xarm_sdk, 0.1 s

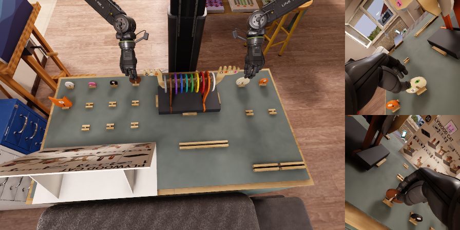R 413 -236 69, 11 1 -99, 99 10 11, 1, tips 12 32 104, 20 46 105, 6 47 105, -8 34 52, -18 33 47. L 398 247 87, 18 2 -98, -98 -9 -19, 16, tips 13 -25 105, 20 -53 106, 5 -53 106, -8 -34 55, -19 -34 49. Base. Camera 931 -64 710, -46 0 -89, -3 100 1
right.set_servo_cartesian([413.1, -236.1, 69.2, 173.8, 0.1, 95.5])
right.set_gripper_position(14)
right.move_thumb(12.5, 32.3, 104.2)
right.move_index(19.7, 45.9, 105.4)
right.move_middle(5.9, 46.7, 104.9)
right.move_ring(-7.9, 34.0, 52.5)
right.move_little(-17.8, 33.3, 47.4)
left.set_servo_cartesian([398.0, 247.4, 87.2, -169.3, 0.1, -84.8])
left.set_gripper_position(163)
left.move_thumb(12.5, -25.1, 104.6)
left.move_index(20.1, -53.4, 105.6)
left.move_middle(4.9, -53.1, 105.5)
left.move_ring(-8.5, -33.9, 55.3)
left.move_little(-18.5, -33.6, 49.3)
base.move(0.0, 0.0, 0.0)

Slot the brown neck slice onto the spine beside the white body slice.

right.set_servo_cartesian([415.8, -223.3, 99.2, 173.9, 0.1, 101.9])
right.set_gripper_position(0)
right.move_thumb(14.4, 44.7, 99.3)
right.move_index(18.2, 38.9, 102.7)
right.move_middle(5.3, 41.5, 102.5)
right.move_ring(-8.0, 34.1, 51.1)
right.move_little(-17.7, 33.3, 46.3)
left.set_servo_cartesian([398.0, 247.6, 87.2, -169.3, 0.1, -84.8])
left.set_gripper_position(165)
left.move_thumb(12.6, -25.7, 104.7)
left.move_middle(4.9, -52.9, 105.5)
left.move_ring(-8.5, -33.8, 55.1)
left.move_little(-18.4, -33.7, 49.1)
base.move(-0.2, 0.1, 0.0)
